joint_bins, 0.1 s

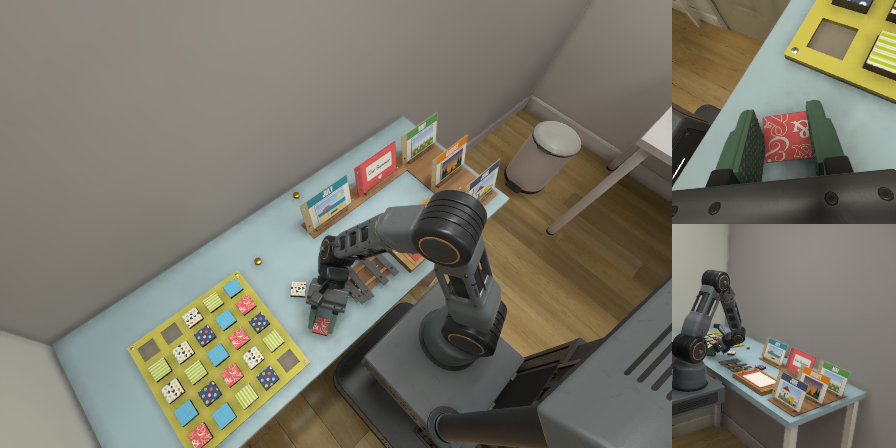R joints -17 23 130 -121 -65 -152, 302 228 37, -44 67 -60, 83 55 1, 38. Torso joints 392. Base. Camera 143 387 920, 34 -37 -86, -68 -73 5

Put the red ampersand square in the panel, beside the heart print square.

127 124 124 128 124 137 89 128 128 128 128
